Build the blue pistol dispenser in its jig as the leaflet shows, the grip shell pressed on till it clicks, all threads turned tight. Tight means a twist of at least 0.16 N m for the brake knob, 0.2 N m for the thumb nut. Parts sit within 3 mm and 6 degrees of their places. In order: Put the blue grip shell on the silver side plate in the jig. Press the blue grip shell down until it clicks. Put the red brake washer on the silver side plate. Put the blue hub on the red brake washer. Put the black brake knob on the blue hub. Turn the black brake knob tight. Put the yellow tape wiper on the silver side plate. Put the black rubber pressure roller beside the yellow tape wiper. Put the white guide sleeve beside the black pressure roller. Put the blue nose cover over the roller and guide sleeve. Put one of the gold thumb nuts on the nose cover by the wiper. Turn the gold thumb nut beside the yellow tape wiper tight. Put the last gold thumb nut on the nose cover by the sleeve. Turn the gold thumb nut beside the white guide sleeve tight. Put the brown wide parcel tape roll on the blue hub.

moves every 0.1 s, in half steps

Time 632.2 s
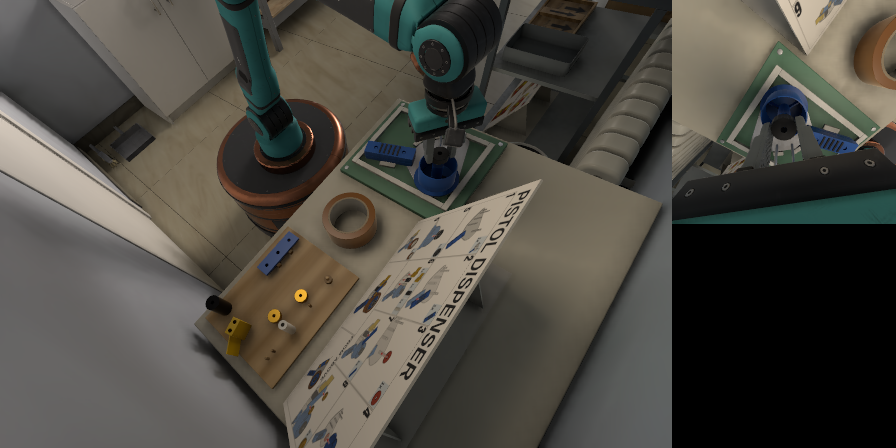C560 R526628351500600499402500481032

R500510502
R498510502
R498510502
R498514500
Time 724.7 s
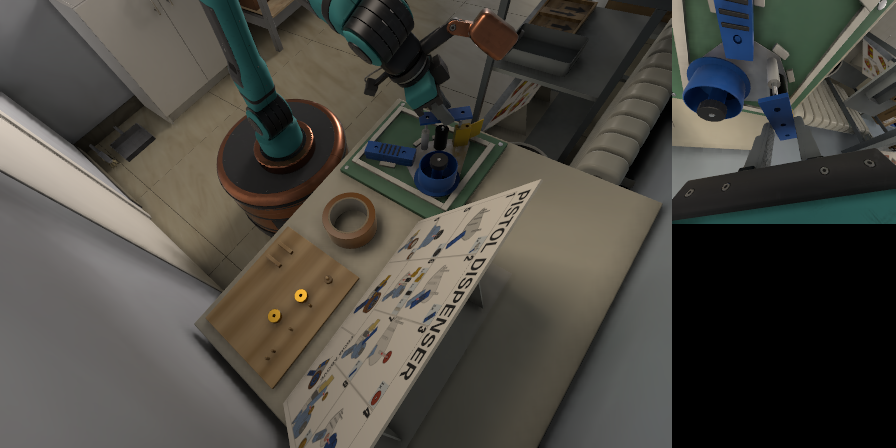C560 R533625374553585501498500600029

R498504502
R498510502
R498512502
R498512500
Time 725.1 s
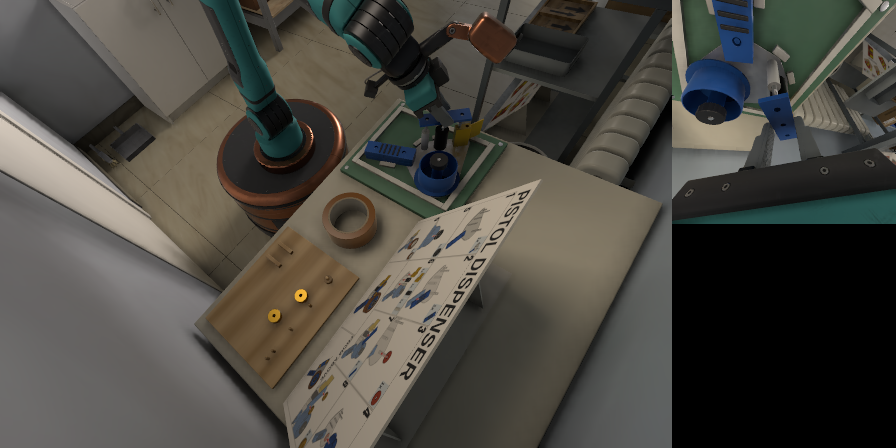C560 R533626374553585501498500600029

R498512500
R498512500
R498512500
R498512502
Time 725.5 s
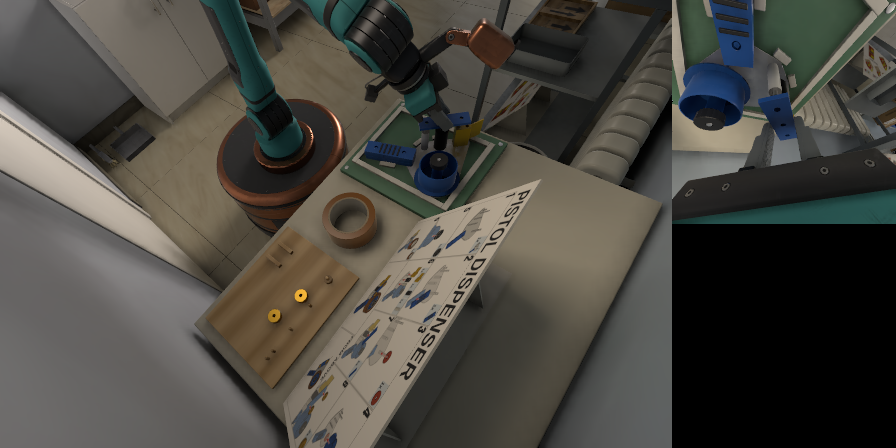C560 R533629374553585501498500600029

R498512502
R498512502
R498512500
R498512500
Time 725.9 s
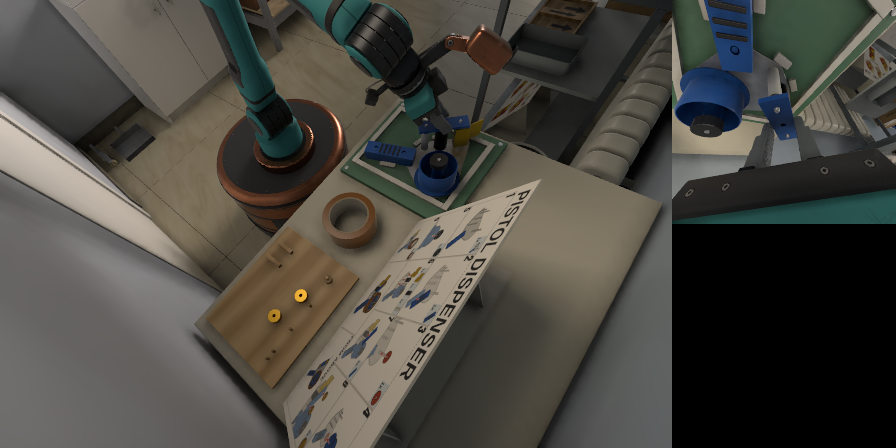C560 R533631374553585501498500600029

R498512500
R498510502
hold
hold
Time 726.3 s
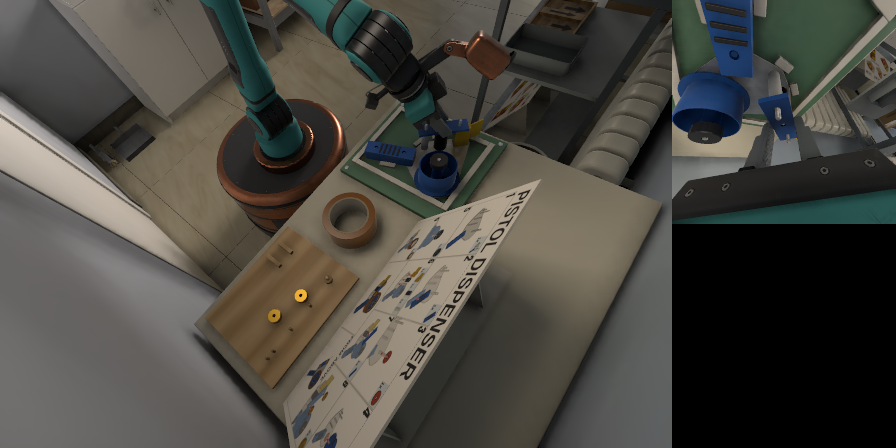C560 R533633374553585501498500600029

hold
hold
R500498500500500500512
hold
hold
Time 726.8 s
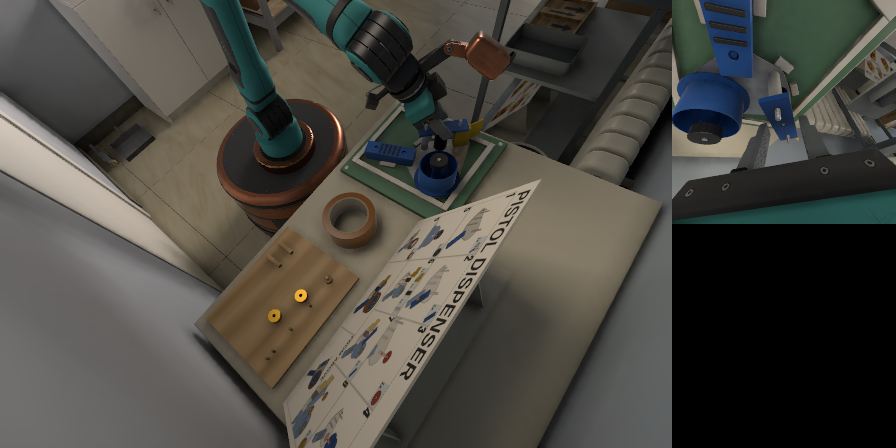C560 R533633374553585501498500600041

R498498502
hold
hold
R498476500
R496456499498500500503
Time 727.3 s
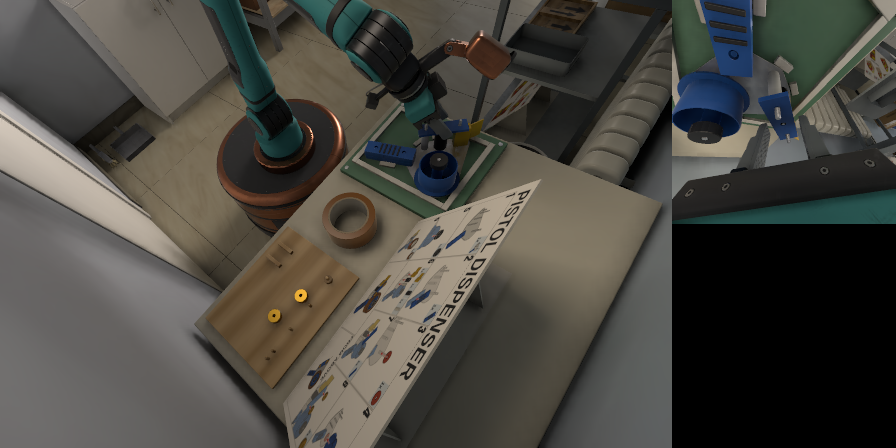C560 R533632374553585501498500600041

R483444485498500502500
R467448468499498506500
R442468442498496511500
R421488419497492517500
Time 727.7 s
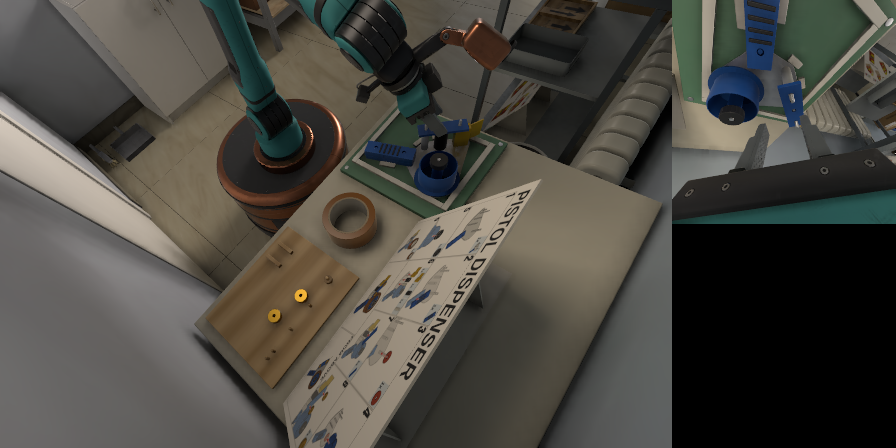C560 R527625368550587501497501600044

R404504404498490519500
R396510396498490521500
R393514390496490523500
R393512390496488523500
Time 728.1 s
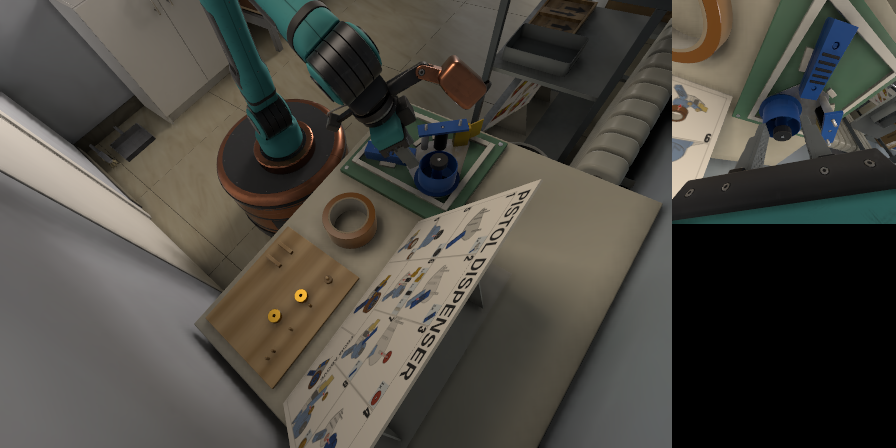C560 R511627351540592502491502600044

R391512391496488523500
R391512391496488523500
R391512391496490523500
R391512391496490523500
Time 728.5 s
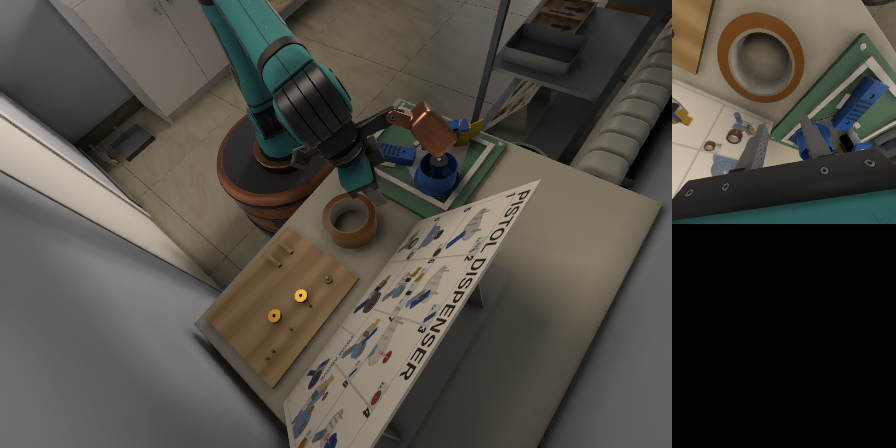C560 R494629333528596502484502599044

R391512391496490523500
R391512391497488525500
R391512391497488525500
R393512390494488523500
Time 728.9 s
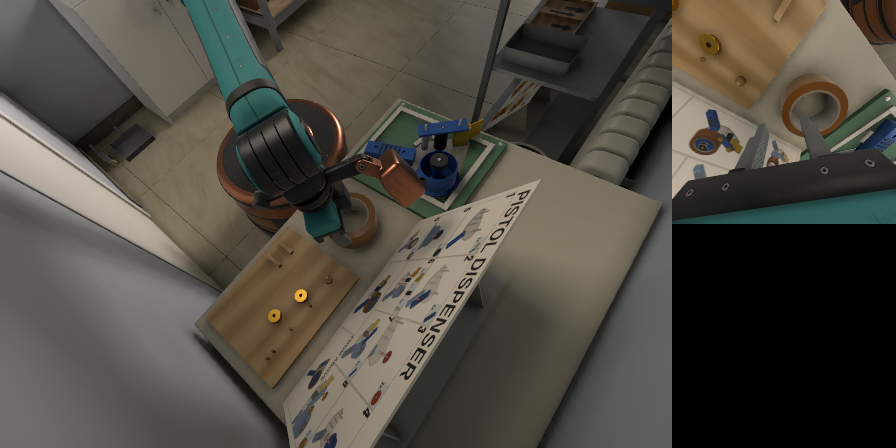C560 R477631315515599502477501597044

R393512390494490523500
R396512392494490523500
R406518402496490521500
R419526418498492519500
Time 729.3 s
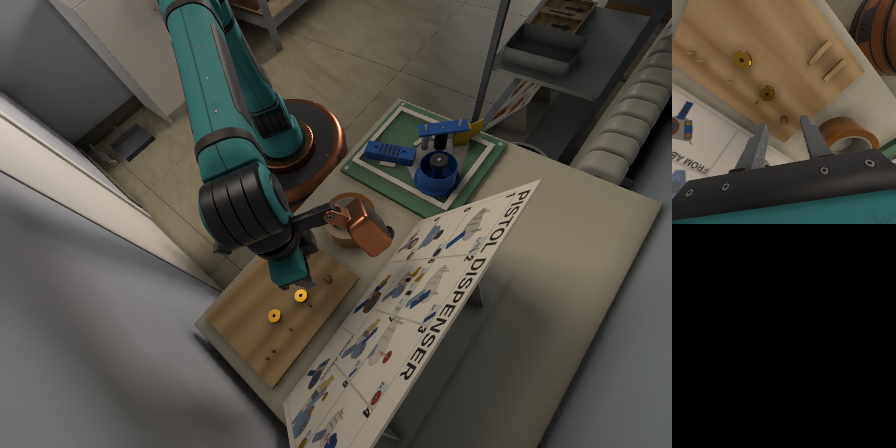C560 R461634297504600500472501596044

R445536447
R468540470
R488532488498498502500
hold
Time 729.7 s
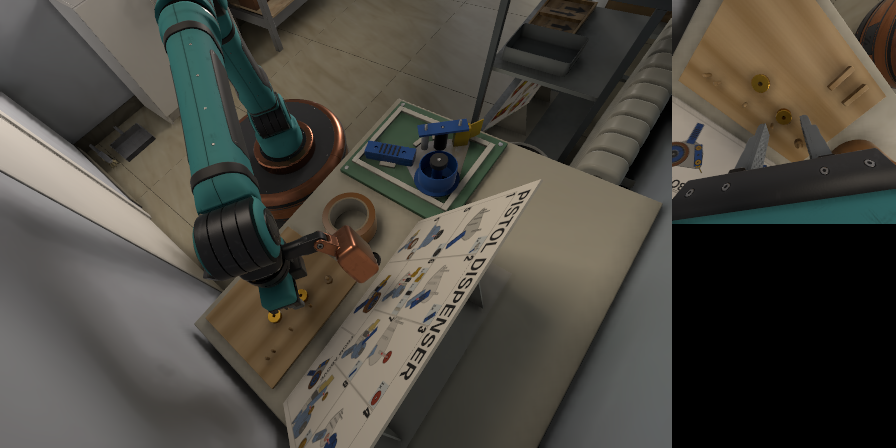C560 R456640292500600500470500595044

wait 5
R501496504
hold
hold
R501510504
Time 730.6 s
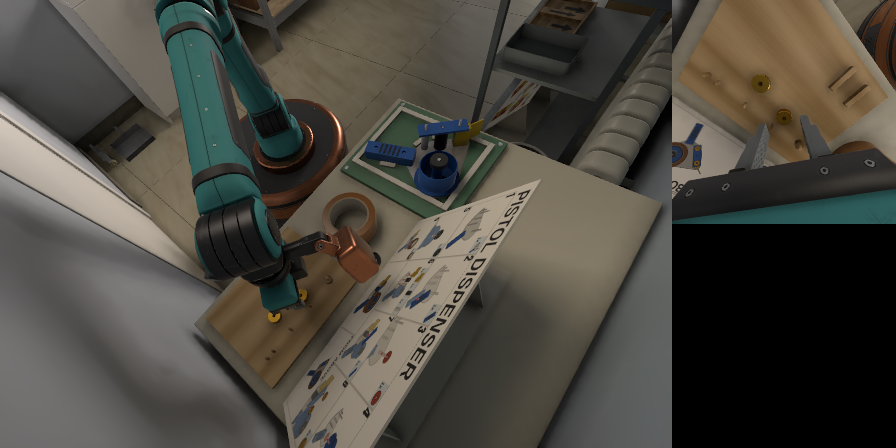C560 R456640292500600500470500595044

R503522504
R503534504
R501538504
R501530504
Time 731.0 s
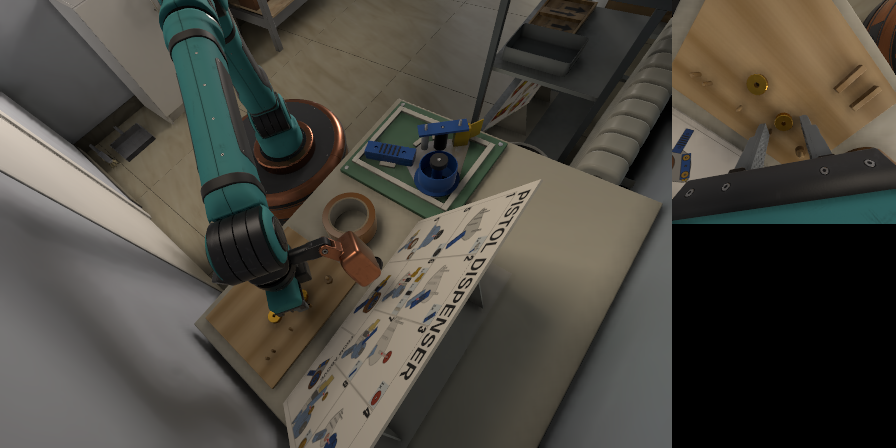C560 R456646292500600500470500595044

R500520502
R500516502500500500460
R500516502502500502460
R499516504502500502460
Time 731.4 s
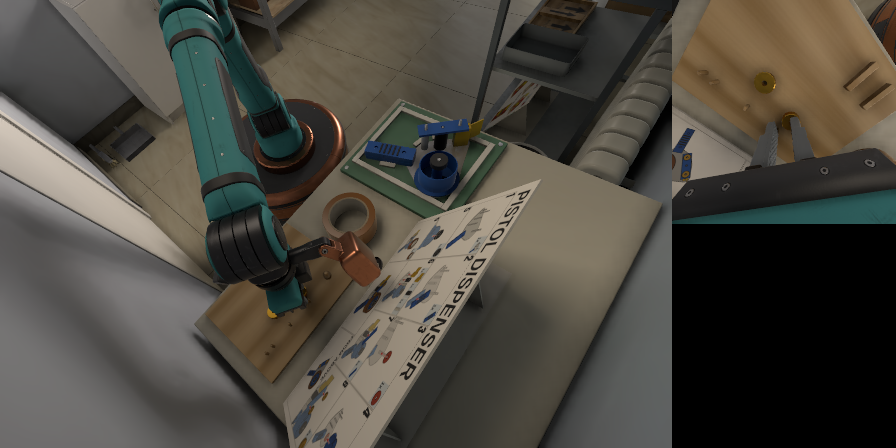C560 R456646291501600498470502595009

R499516504502500502481
hold
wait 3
R497498507
R497482507503500504500
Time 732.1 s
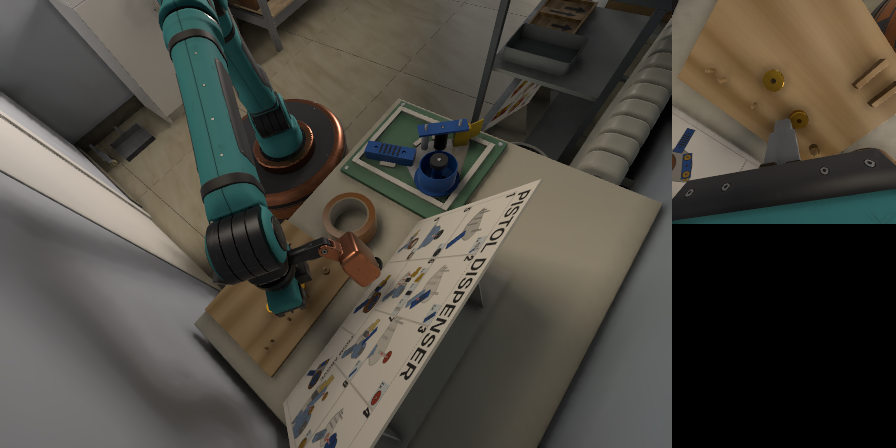C560 R456646291501600498470502595000

R498470509503504504500
R496460511502508502500
R496466513500516500500
R495478515500524500540
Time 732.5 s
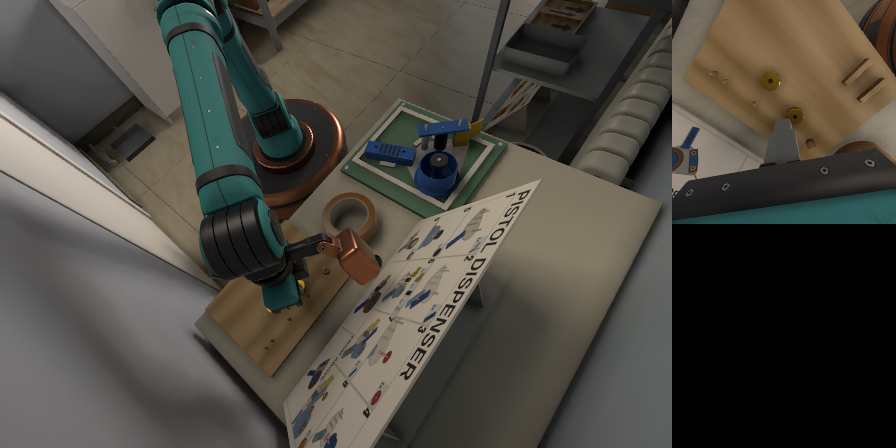C560 R456641293500600500473500596000

R496490519500534500540
R496494521500542500540
R496494521500542500500
R495494517500536500500
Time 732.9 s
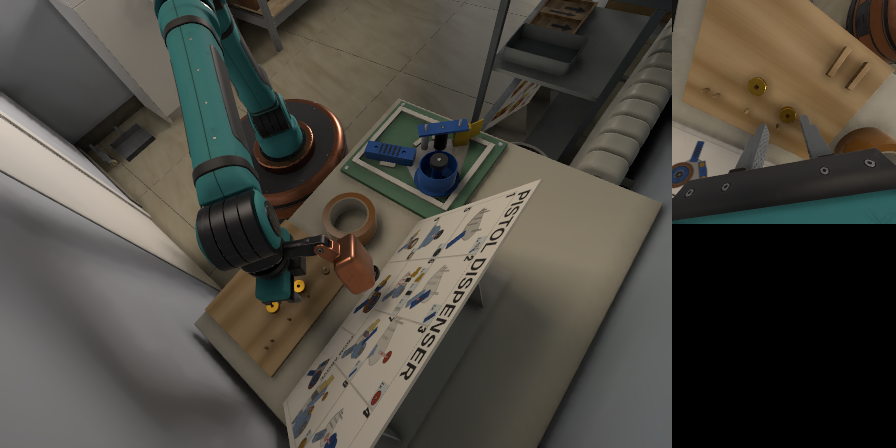C560 R455640295500600500494500600044

R496494513
hold
hold
hold
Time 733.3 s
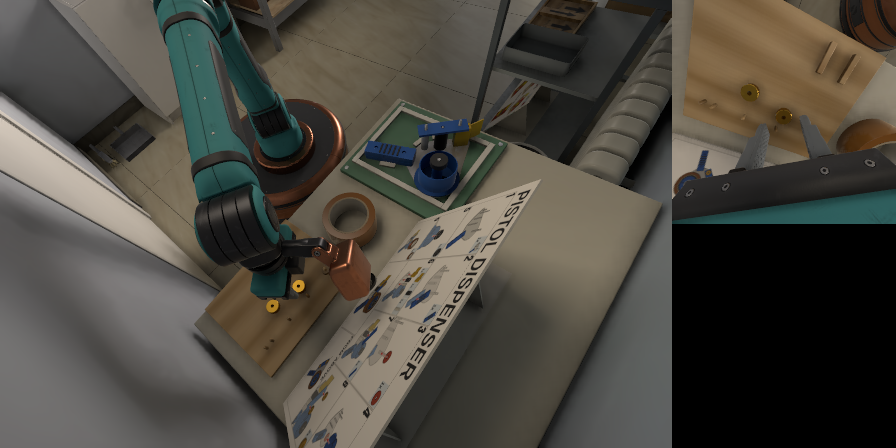C560 R455640296500600500503500600044

R498510502
R498524502498502500500
R498536502
R500538502
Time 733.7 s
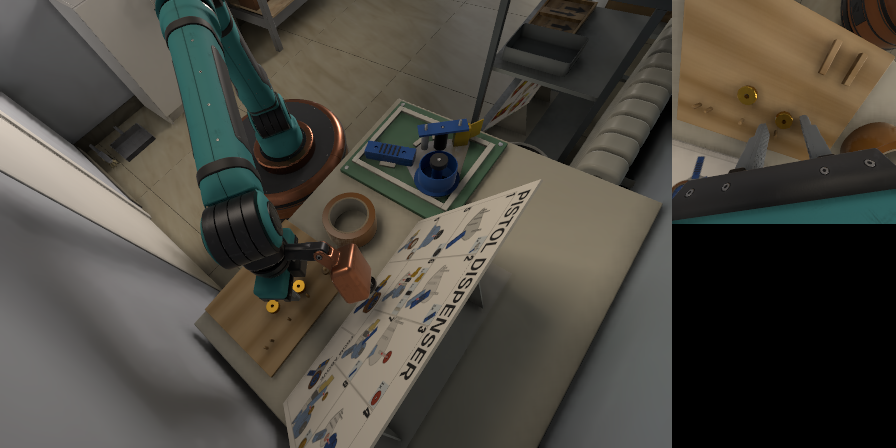C560 R455644296500600499504501600044

R500532502500500500500
R500522502
R500510502
hold
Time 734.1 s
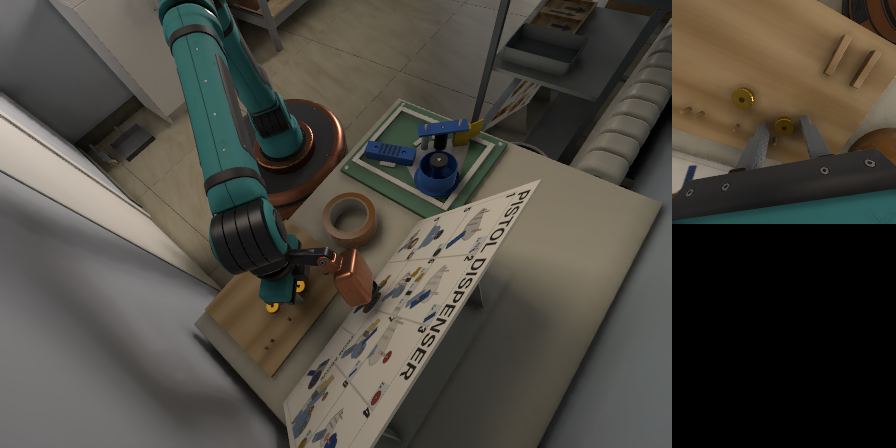C560 R455648296500600500504500600044

hold
R498498502500500500460
R498498502500500500460
R498498502500500500462
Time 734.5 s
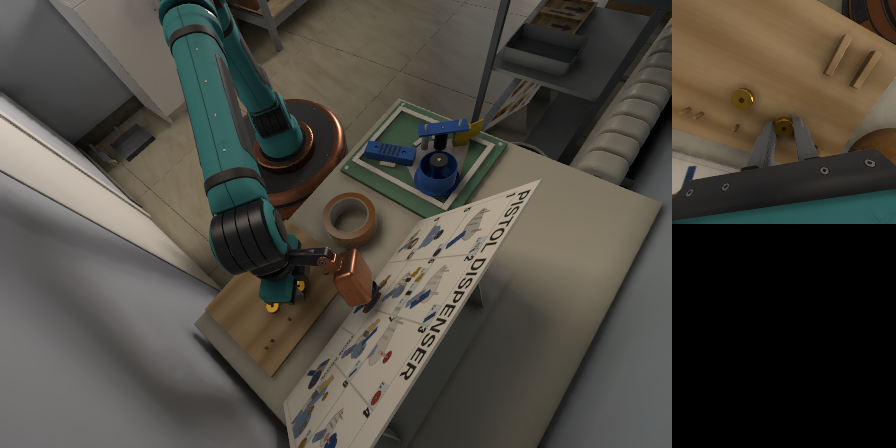C560 R455648296500600500504500600025

hold
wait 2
R500476502
R503456504
R511430512
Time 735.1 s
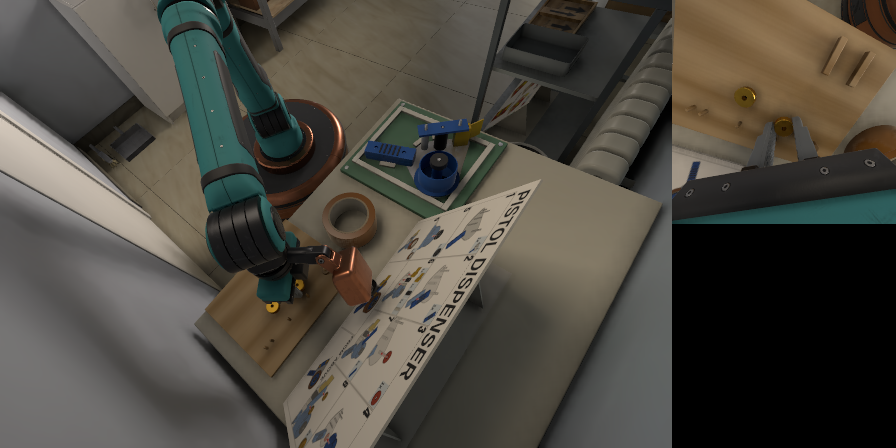C560 R455645296500600500504500600025

R525420526500498500500
R550430547500496500500
R574446569500492500500
R592464586500492500500
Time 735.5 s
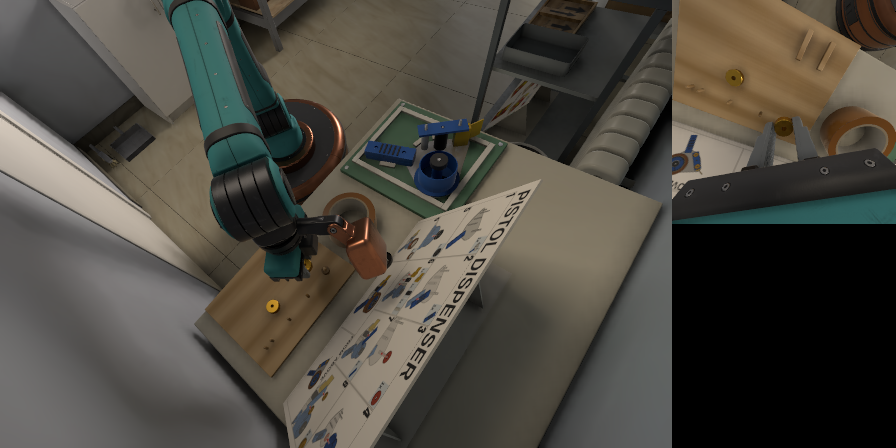C560 R463635304500600500502500600025

R602472594500490500500
R606474598500490500500
R608476597500490500500
R609476599500490498500
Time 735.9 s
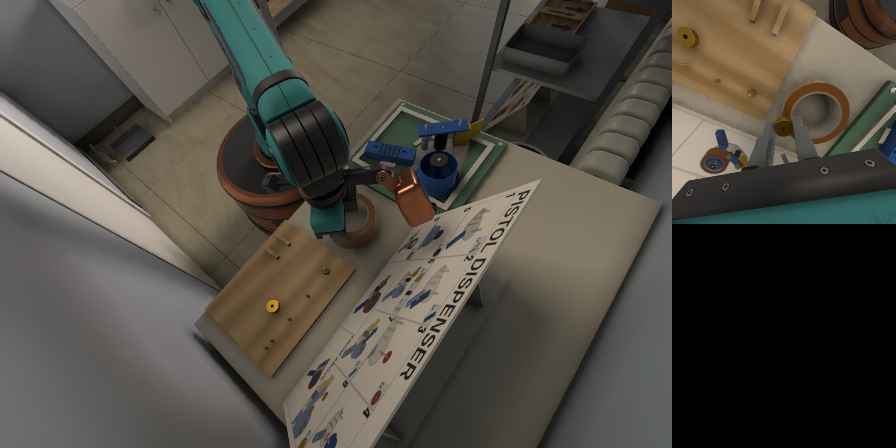C560 R480631319499600499496501600025

R608476597500490498500
R607476600500490498500
R607476600502490500500
R607478600502490500500
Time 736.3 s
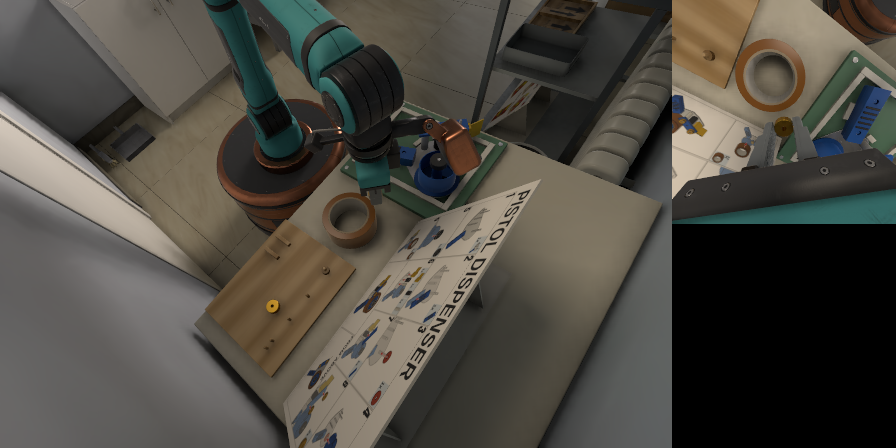C560 R497628335499600499490501600025

R608476597502490500500
R608476597500490498500
R608476597500490498500
R607476600500490498500
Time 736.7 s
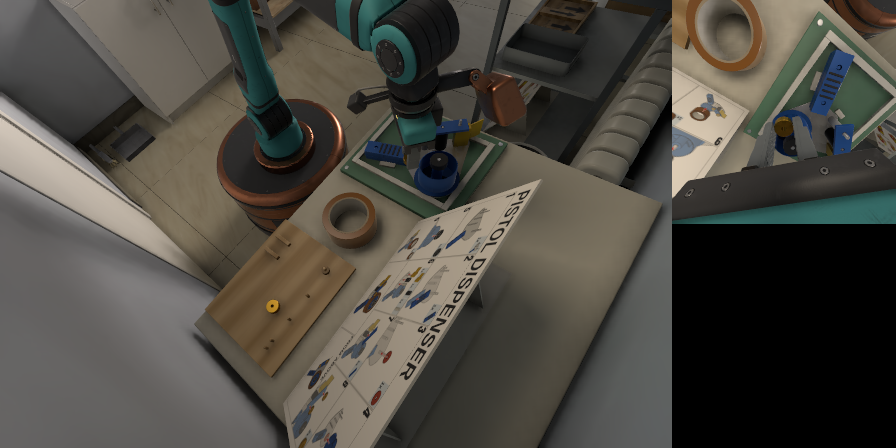C560 R514624351499600499485501599025

R607478600500490500500
R606478598502490500500
R606478594502490500500
R594486584502492500500
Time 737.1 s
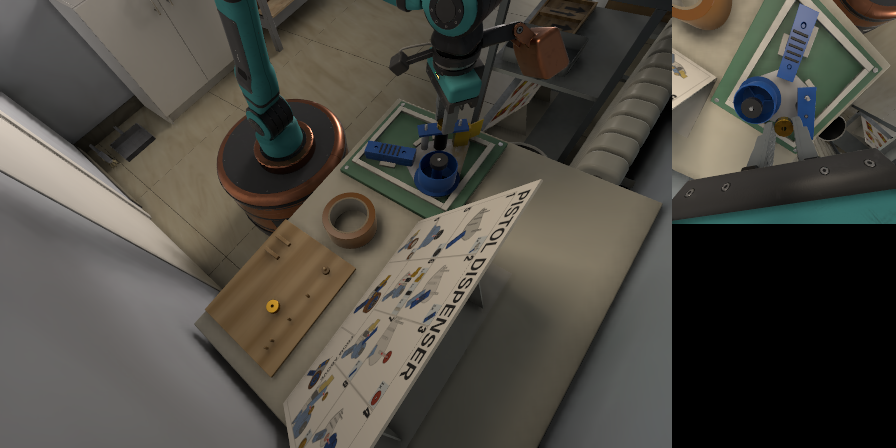C560 R531621366499600499479500598025

R576498569500494498500
R550516547500496498500
R528528527
R511526512
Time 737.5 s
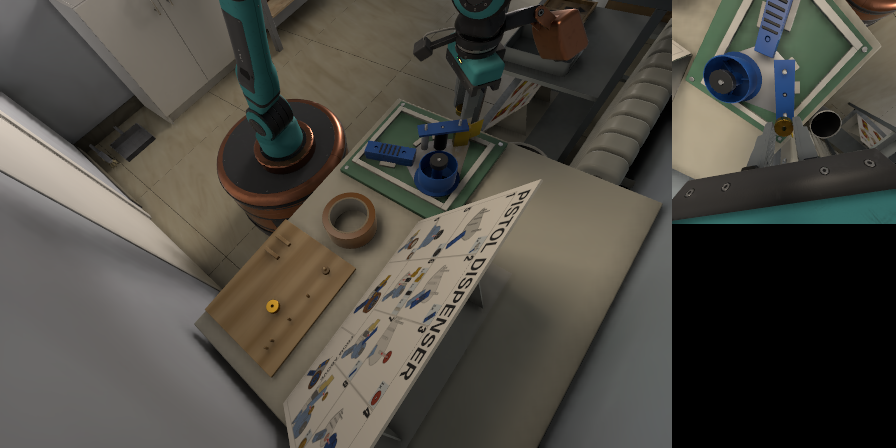C560 R540624374500600499477501597025

R503516504
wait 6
R496498501
hold
hold
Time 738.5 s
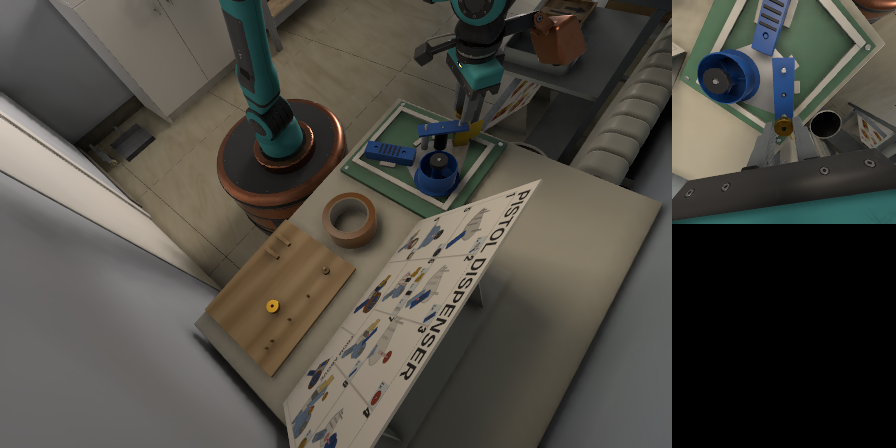C560 R540625374500600499477501597025

R498500500
R498504500
R498508500
R496510501
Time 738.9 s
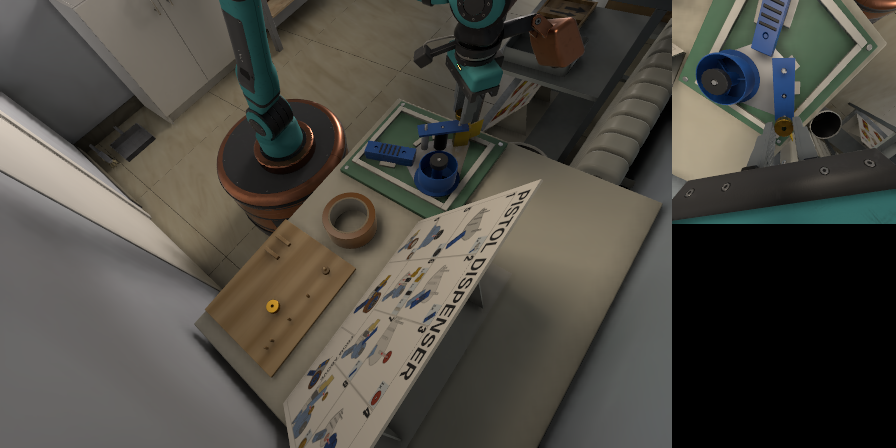C560 R540627374500600499477501597025

R496510501
R496510501
R498510500
R498510500
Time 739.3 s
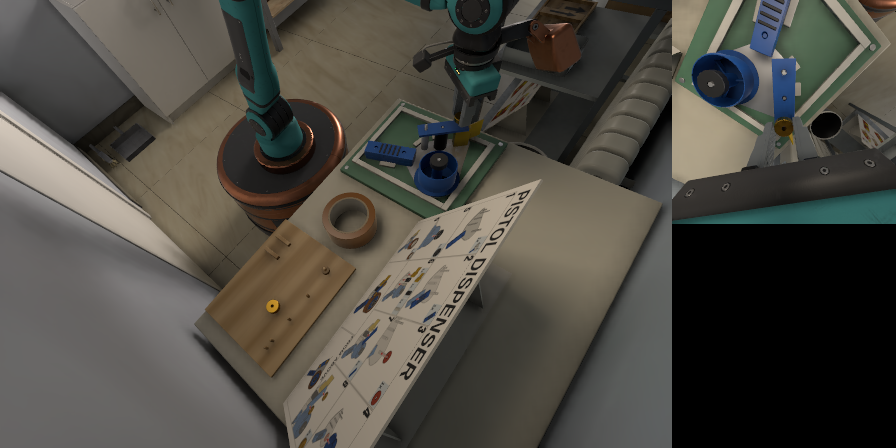C560 R540629374500600499477501597025

R498510500
R498498500
R498494500
hold
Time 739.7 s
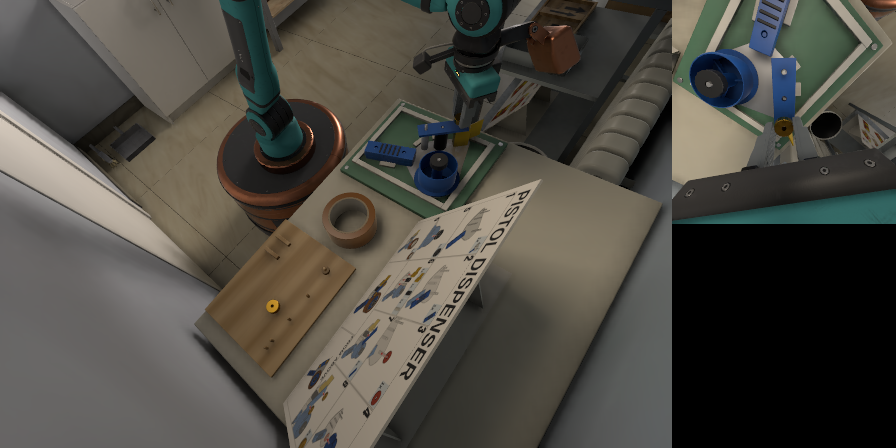C560 R540629374500600499477501597025

hold
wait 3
R498494500
R498492500
R498490500
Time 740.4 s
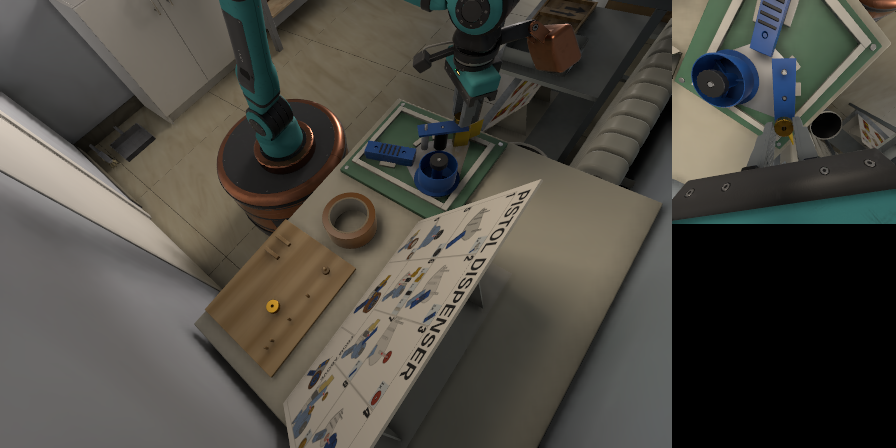C560 R540628374500600499477501597025

hold
hold
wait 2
R498500502
R498504502502498500500
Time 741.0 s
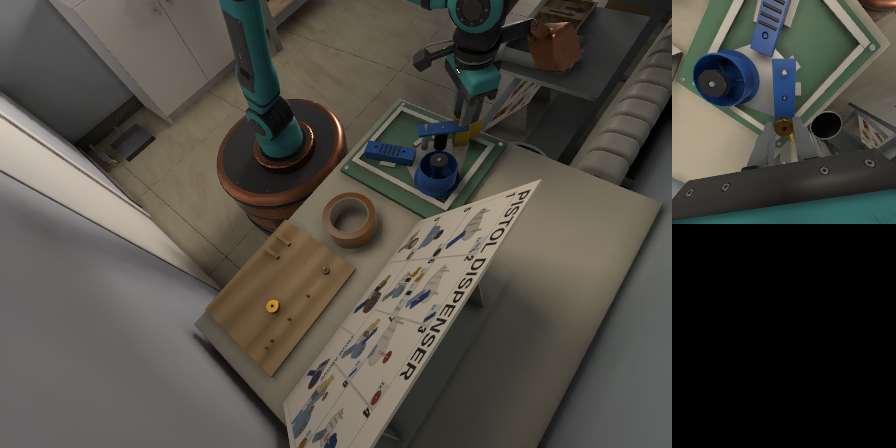C560 R540628374500600499477501597025

R498508502
R500508502
R500510502500500500500
R498510502
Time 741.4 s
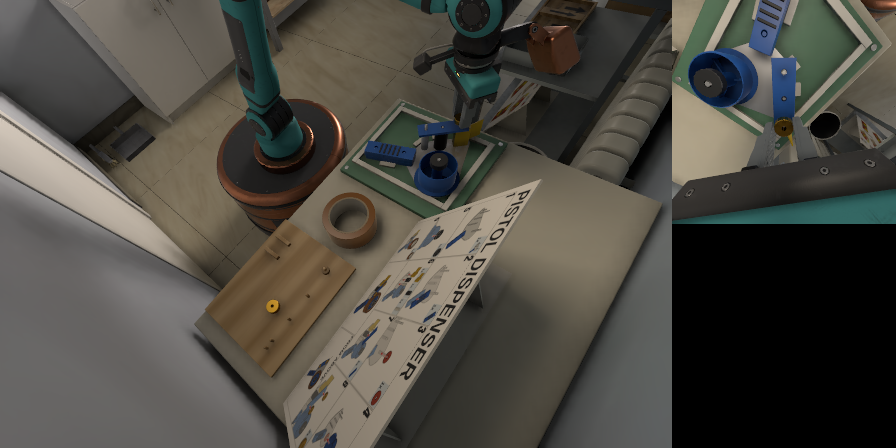C560 R540630374500600500476500597025

R498510500
R498508500
R498506500
R498498500
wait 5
R498498500500506500500
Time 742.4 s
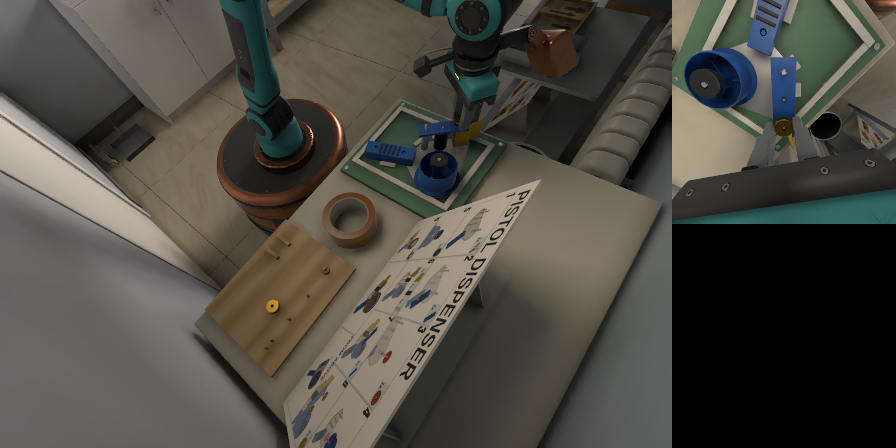C560 R540631374500600500476500597025

R498498500500542500500
R498500500500582500500
R498500500500616500500
R498500500498628500500
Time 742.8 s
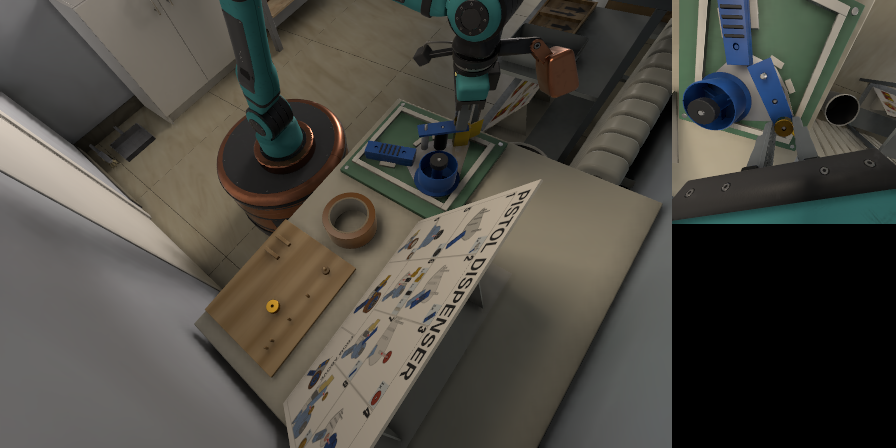C560 R540631374500600500520500598025

R498500500498632500500
R498500500498634500500
R498500500498634500500
R498500500498634500500
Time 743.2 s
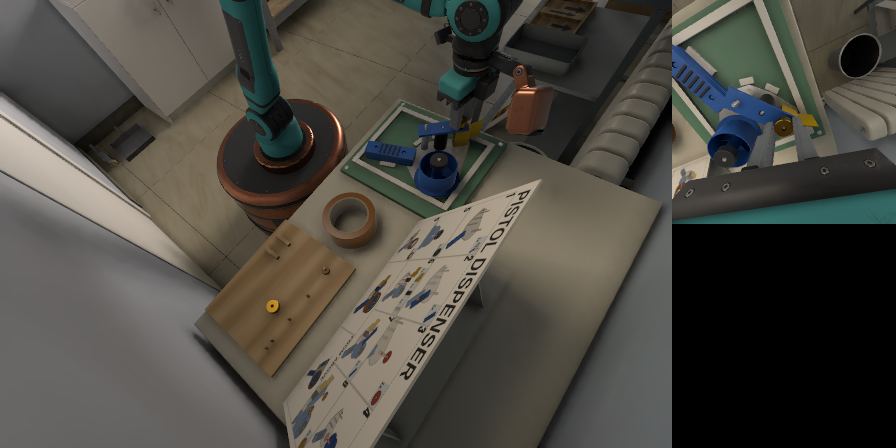C560 R540631374500600500582500558025

R498500500498634500500
R498500500498634500500
R498500500498634502500
R498500500498634502500
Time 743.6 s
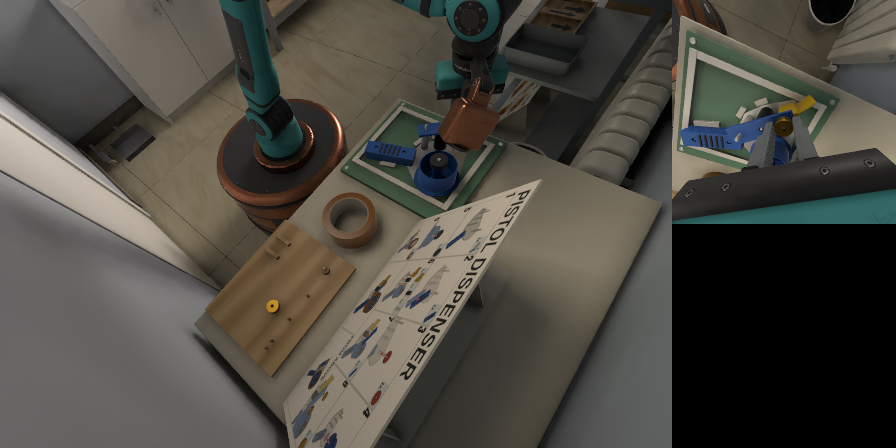C560 R540631374500600500599500486025

R498500500500634502500
R498500500500634502500
R498500500500634500500
R498500500500634502500
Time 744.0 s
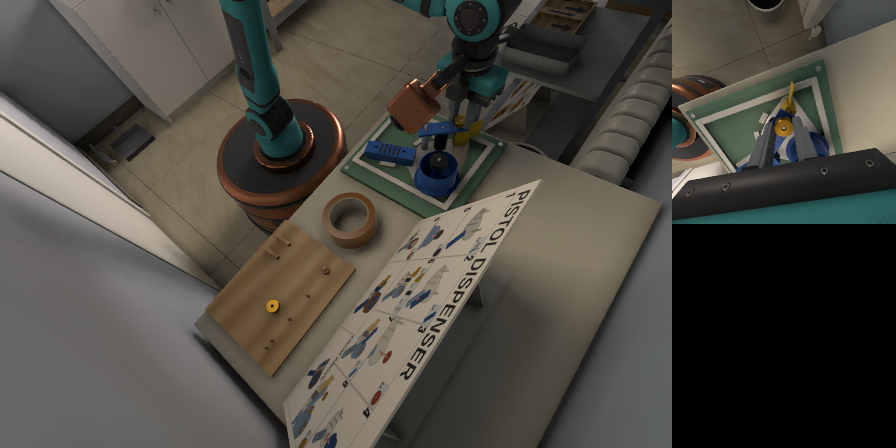C560 R540631374500600500563500422025

R498500500500634502500
R498500500500634502500
R498500500500634500500
R498500500500626500500
